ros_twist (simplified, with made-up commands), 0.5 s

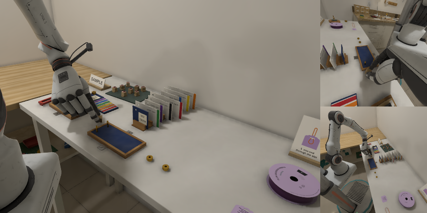R 417 -175 40, -3 -42 -91, -100 -1 4, 0, tips 31 49 177, 29 83 180, 8 57 91, -14 53 84, -30 53 77. Base. Camera -332 -272 444, 88 -17 -44, -17 -98 4

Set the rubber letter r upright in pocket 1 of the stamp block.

twist: {linear: {x: 0.004, y: 0.023, z: 0.011}, angular: {x: 0.68, y: 0.02, z: 0.06}}
gripper: {position: 0.000}
thumb: {thumb_x: 0.000, thumb_y: 0.000, thumb_z: 0.000}
index: {index_x: 0.000, index_y: 0.000, index_z: 0.000}
middle: {middle_x: 0.000, middle_y: 0.000, middle_z: 0.000}
ring: {ring_x: 0.000, ring_y: 0.000, ring_z: 0.000}
little: {little_x: 0.000, little_y: 0.000, little_z: 0.000}
cmd_vel: {linear: {x: 0.000, y: 0.000}, angular: {z: 0.000}}
